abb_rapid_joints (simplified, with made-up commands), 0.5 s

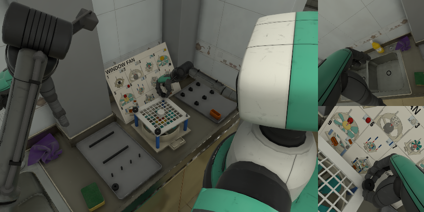R joints 8 37 8 82 37 -58 -3, 499 -486 909, 1 0 -100, 99 -16 1, 20, tips 15 29 124, 24 64 125, 6 64 125, -10 40 60, -21 40 55. L joints 95 44 -46 110 73 -115 53, 424 172 1387, 0 0 -100, -100 0 0, 96, tips 15 12 123, 21 -106 124, 4 -106 125, -13 -107 122, -28 -104 102. Torso joints 394. Base. Camera 59 356 1719, 35 -64 -69, -87 -49 1
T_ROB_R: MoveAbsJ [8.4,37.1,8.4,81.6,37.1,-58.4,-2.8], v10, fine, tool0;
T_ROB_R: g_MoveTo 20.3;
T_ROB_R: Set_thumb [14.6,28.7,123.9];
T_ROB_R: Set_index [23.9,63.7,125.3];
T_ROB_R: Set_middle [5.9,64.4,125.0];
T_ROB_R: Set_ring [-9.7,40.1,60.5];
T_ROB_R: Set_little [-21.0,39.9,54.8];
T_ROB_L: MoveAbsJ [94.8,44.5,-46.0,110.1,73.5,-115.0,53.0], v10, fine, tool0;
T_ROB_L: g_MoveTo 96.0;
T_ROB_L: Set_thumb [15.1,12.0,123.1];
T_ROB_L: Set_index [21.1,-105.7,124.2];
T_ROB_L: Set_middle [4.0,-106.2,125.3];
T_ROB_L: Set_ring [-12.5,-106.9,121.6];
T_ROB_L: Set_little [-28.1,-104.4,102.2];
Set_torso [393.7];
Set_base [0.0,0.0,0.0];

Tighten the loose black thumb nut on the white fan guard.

T_ROB_R: MoveAbsJ [20.0,19.0,8.3,78.9,-16.7,-81.8,60.5], v150, fine, tool0;
T_ROB_R: g_MoveTo 5.3;
T_ROB_R: Set_thumb [15.9,41.0,120.5];
T_ROB_R: Set_index [22.7,56.9,123.4];
T_ROB_R: Set_middle [5.5,58.4,122.9];
T_ROB_R: Set_ring [-9.7,41.4,56.8];
T_ROB_R: Set_little [-21.3,41.3,51.6];
T_ROB_L: MoveAbsJ [94.8,44.4,-46.0,110.1,73.4,-115.1,53.1], v10, fine, tool0;
